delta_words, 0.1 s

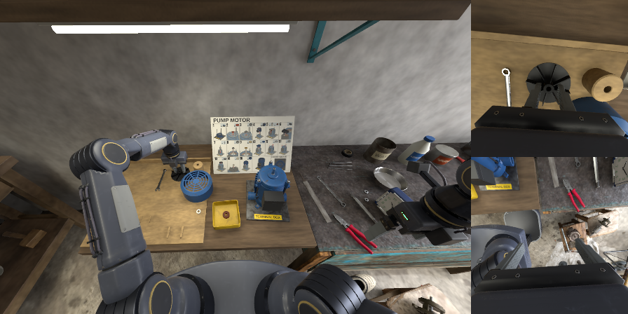R 373 404 132, 0 100 0, 100 0 3, 104. L -295 674 543, 0 100 0, 100 0 3, 33. Base. Camera 1576, 0 73 69, 100 0 0

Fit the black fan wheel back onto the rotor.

R right 0 L left 1 down 2 tipnear 1 close 5 B500500500
